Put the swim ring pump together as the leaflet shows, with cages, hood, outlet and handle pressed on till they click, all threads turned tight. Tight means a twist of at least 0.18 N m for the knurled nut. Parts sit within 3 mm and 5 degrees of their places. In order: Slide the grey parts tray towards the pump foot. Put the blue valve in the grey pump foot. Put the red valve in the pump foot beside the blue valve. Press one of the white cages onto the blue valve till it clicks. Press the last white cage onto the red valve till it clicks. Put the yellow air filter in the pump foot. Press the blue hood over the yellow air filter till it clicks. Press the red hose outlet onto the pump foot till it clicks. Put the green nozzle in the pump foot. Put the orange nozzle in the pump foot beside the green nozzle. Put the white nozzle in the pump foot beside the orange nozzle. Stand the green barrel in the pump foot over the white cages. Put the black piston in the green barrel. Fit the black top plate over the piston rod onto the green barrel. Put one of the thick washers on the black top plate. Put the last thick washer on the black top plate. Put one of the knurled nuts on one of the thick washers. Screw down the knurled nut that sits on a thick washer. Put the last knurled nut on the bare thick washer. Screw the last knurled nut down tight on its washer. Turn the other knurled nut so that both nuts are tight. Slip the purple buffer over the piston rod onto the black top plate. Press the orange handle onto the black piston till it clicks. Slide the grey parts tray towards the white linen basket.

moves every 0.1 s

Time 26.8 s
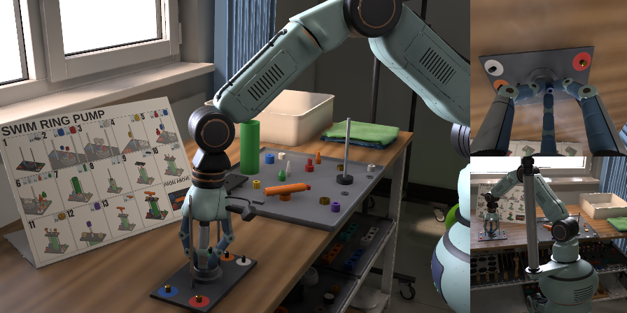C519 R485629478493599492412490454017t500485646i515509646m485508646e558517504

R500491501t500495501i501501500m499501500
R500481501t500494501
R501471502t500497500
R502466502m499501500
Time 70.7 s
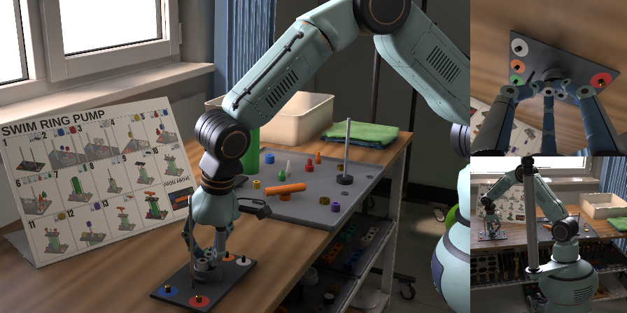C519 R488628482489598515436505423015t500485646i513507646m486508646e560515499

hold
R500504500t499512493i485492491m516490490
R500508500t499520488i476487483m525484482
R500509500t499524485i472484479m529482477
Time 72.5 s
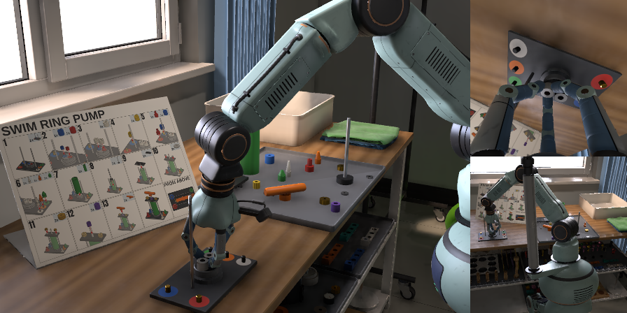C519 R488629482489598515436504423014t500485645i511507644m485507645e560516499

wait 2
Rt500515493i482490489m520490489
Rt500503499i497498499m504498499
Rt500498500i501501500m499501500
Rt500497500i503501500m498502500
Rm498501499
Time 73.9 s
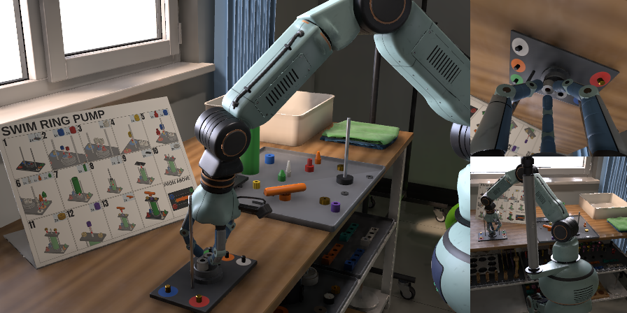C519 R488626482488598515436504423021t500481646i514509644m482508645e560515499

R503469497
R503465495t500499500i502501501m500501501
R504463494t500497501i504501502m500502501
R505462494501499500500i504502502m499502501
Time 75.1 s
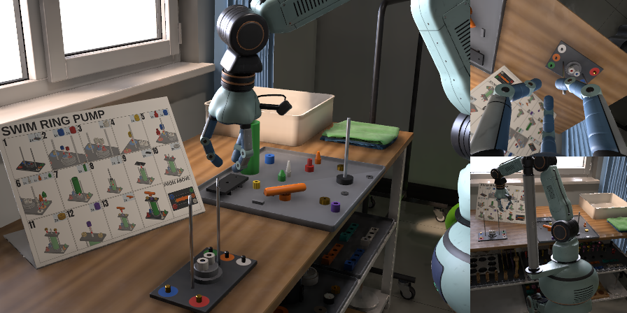C519 R498587501491599514454508412027t500478646i519510646m481511647e583496511

R507516552500493498500
R507518552501492498500
R507519551501492498500
R507519551500492498500
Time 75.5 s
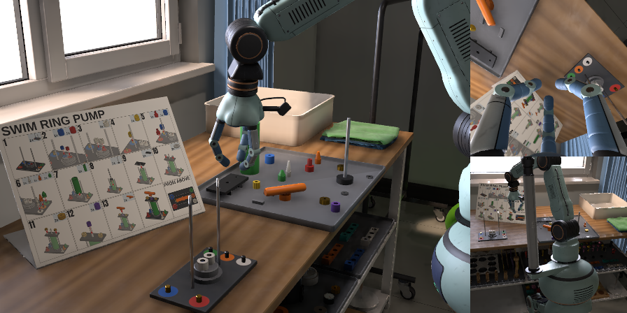C519 R501595524493599513465509407027t500478646i519510646m481511647e584496517

R507519551500492498500
R508518551501492498500
R510517551501492498500
R512517551501493497500
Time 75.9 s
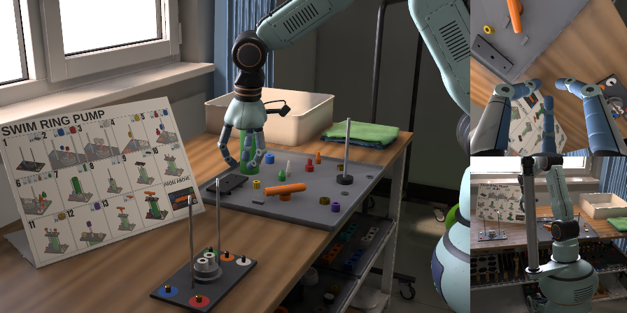C519 R505603546495599512477510403027t500478646i519510646m481511647e583497523

R514515551501493498500
R515513550500492498500
R515513551500492498500
R513515552500492498500
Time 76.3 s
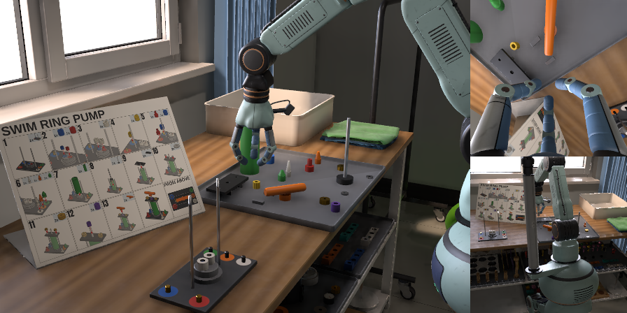C519 R511609569497599511488510401027t500478646i519510646m481511647e581500530

R509517551501492498500
R507520550501492498500
R505522545500493498500
R504525539500493498500
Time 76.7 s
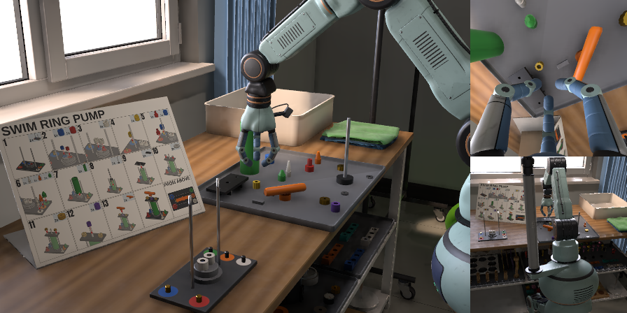C519 R514618590499599510500510400027t500478646i519510646m481511647e576506541

R503526527501494499500
R502526516501496500500
R501520507501498500500
R500515502
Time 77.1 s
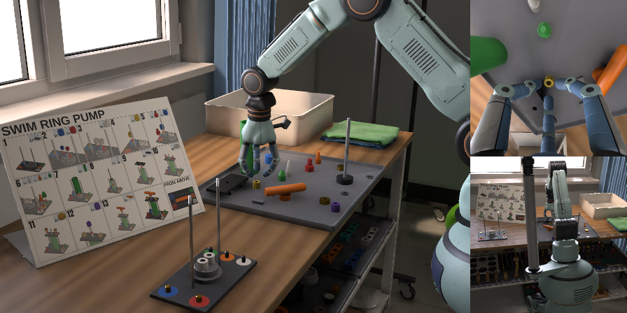C519 R515628596499599510506510401027t500478646i519510646m481511647e571513547

R500508499
R500503499500500500500
hold
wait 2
R498506500
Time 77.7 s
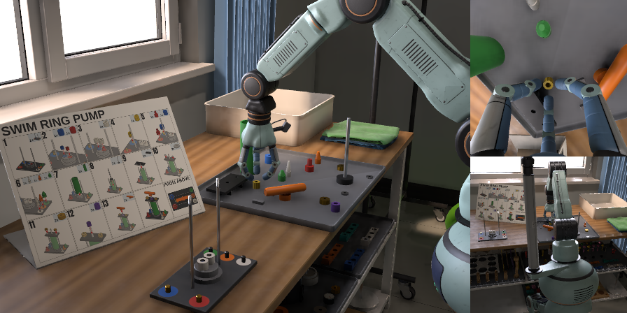C519 R515629596499599510506510401027t500478646i519510646m481511647e570514547

R497512501
R498514501
R499512500
hold
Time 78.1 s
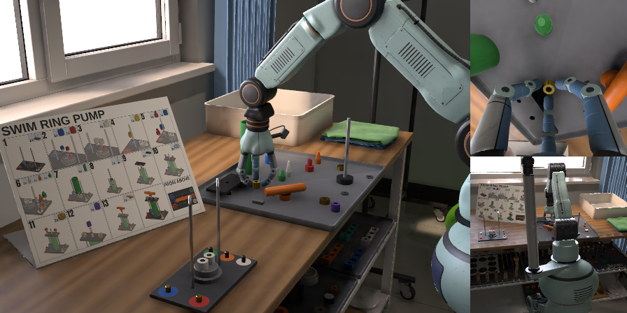C519 R514635596499599510506510401027t500478646i519510646m481511647e568516549

R500502500
hold
hold
Rt500505500i497498500m504498500
hold
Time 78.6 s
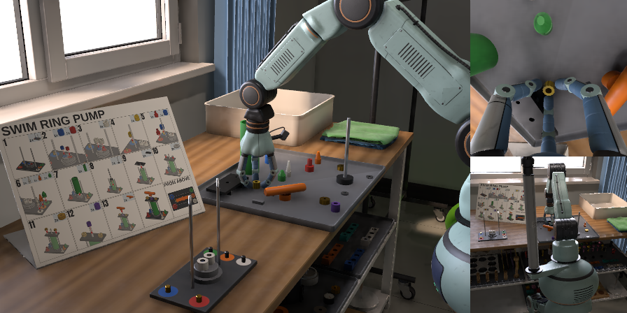C519 R514635596499599510506511401026t500479647i518510646m482511647e568517549

Rt500505500i496498500m504497500
Rt500505500i496498500m504497500
Rt500505500m504497500
Rt500503500i496498500m505498500
Rt500503498i496498498m505497497
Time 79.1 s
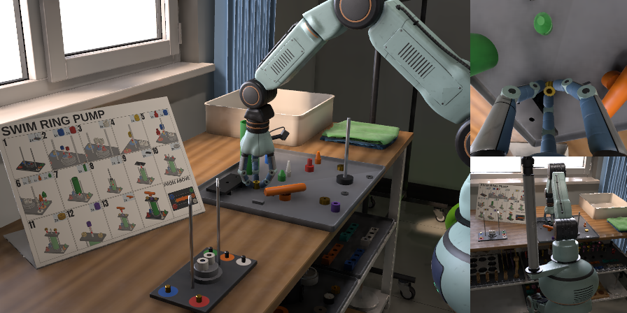C519 R514635596499599511506511401016t500485647i515508647m486508648e568517549

Rt500507496i490495495m510494494
Rt500511494i486492492m514492491
Rt500510495
hold
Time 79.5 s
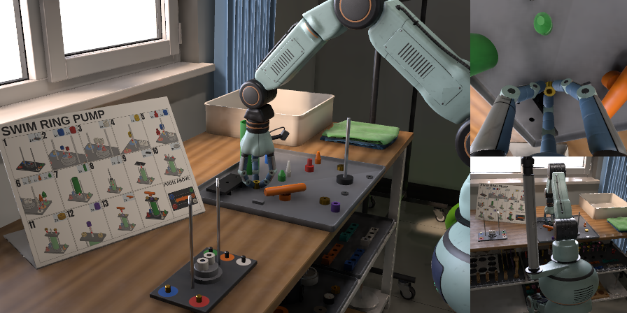C519 R514635596499599510506511401014t500486646i514508646m487507646e568517549

hold
R500490499
R500479498500501500500
R498470489500503500500
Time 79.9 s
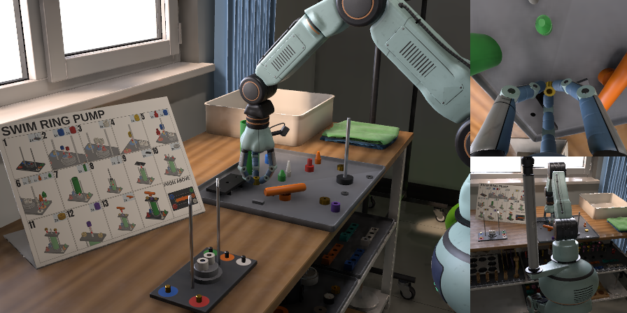C519 R514631596499599511505511401014t500486646i514508646m487507646e570514548

R495465479500506500500
R491467467500507500500
R486472459499507500500
R479478455499508499500
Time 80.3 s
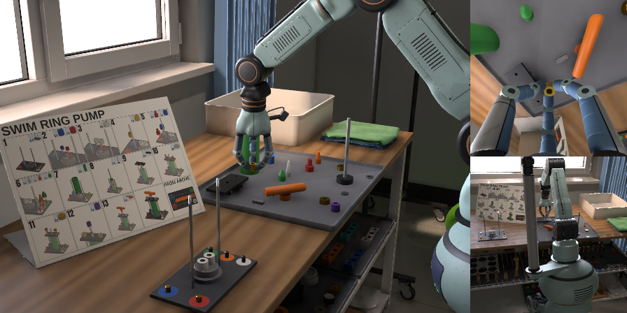C519 R510617582499599511496511401014t500486646i514507646m487507646e574507539

R473483455499508499500
R468487456500508500500
R466490457500508500500
R465492458499508500500
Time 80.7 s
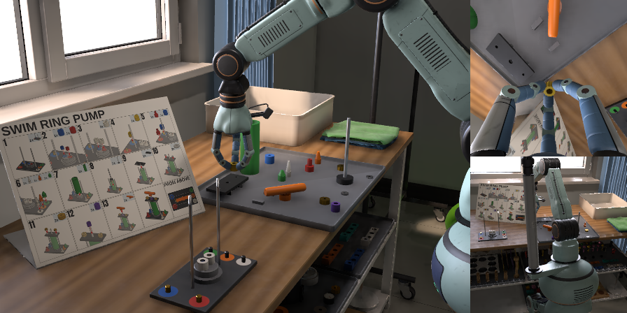C519 R497610563502599511483511402014t500486646i514507646m487507646e570508532

R464492459499508500500
R464493459499507500500
R464495458499507500500i487493492m513494493
R467496457500508501500
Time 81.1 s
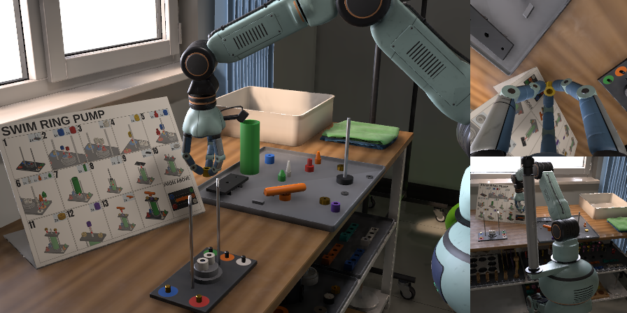C519 R482607544503599510472510405014t500486646i514507646m487507646e560515526

R469496454500508501500
R472497452500507500500
R476499450499507500500
R480501449499508501500
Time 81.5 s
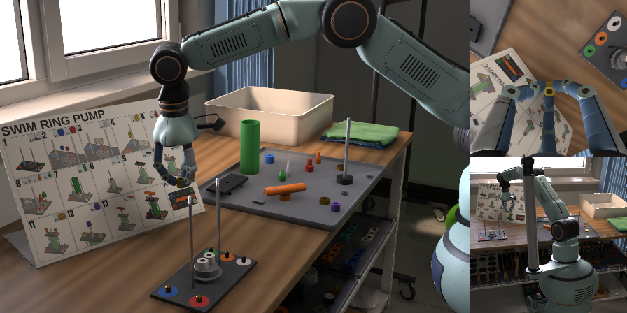C519 R470606523504599509461510408014t500486646i514507646m487507646e552524517

R485502447500508500500
R489503445500508500500
R493505446500508500500
R497506445500508501500
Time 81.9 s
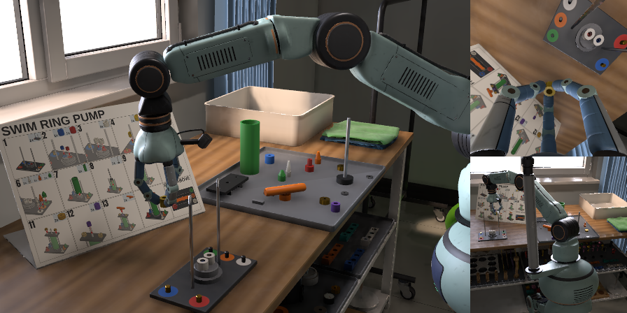C519 R465607499505599509450511414014t500486646i514507646m487507646e547532506

R499508446500507500500
R501510446500507500500
R503515448500508500500
R508522457499508500500
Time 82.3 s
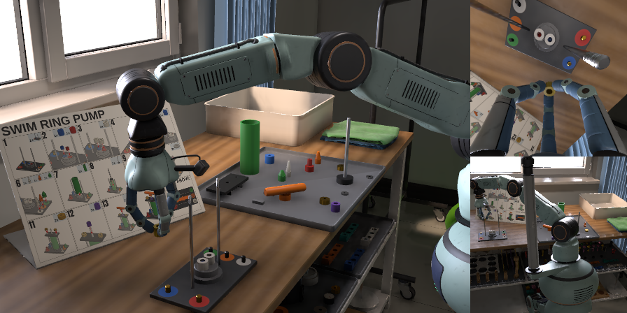C519 R465612476506599509440511420014t500486646i514507646m487507646e545540494

R511529469499507500500
R509531483500505500500
R505529492500504500500
R502523497
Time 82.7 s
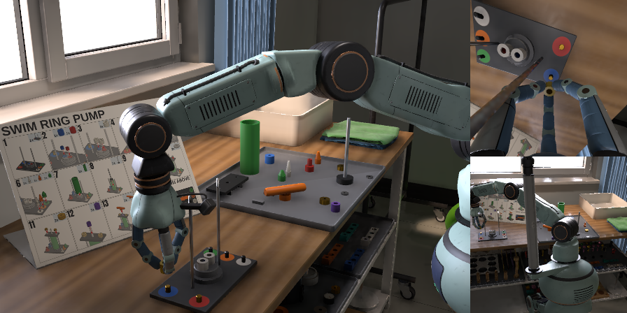C519 R469625467507599509434511426014t500486646i514507646m487507646e544543490

R501515499
R501507501
R500503501
hold
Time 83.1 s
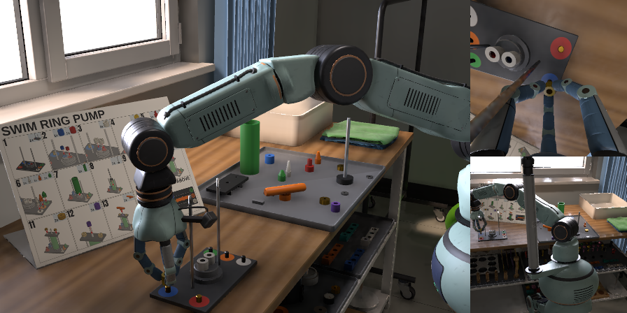C519 R469629467507599508433511426014t500486646i514507646m487507646e544544490

hold
hold
R500501500
R500503501
R500505502
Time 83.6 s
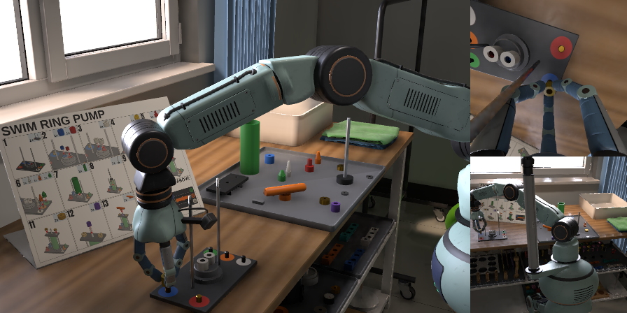C519 R469630467507599508433511426014t500486646i514507646m487507646e544544490

R500504502
R500503501
R500504500
R500505499
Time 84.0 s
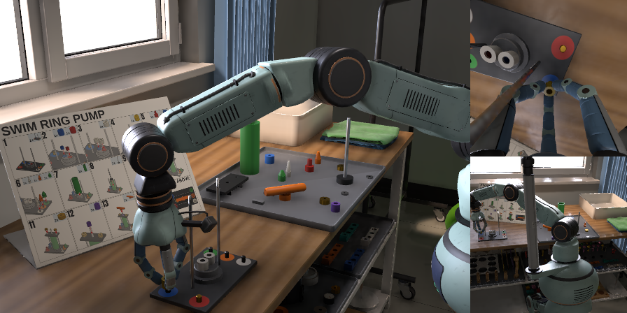C519 R469632467507599508433511426014t500486646i514507646m487507646e543544490

R500505500
R499504500
R499505500
R500504500
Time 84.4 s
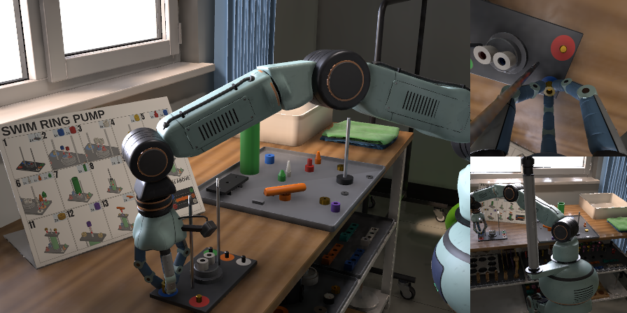C519 R469634467507599508433511426014t500486646i514507646m487507646e543546490

hold
hold
Rt500506497i492496496m507496496
Rt500501500i498499500m501499500
Rt500498500i501501500m499501500
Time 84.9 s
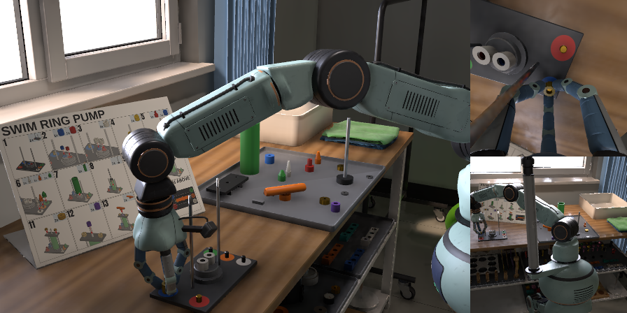C519 R469634467507599508433511426015t500485647i515507646m487508646e543546490

Rt500496500i503502500m497502500
Ri503502500m497502500
hold
Rt500498500i500501500m498501500
Rt500498500i500501500m498501500
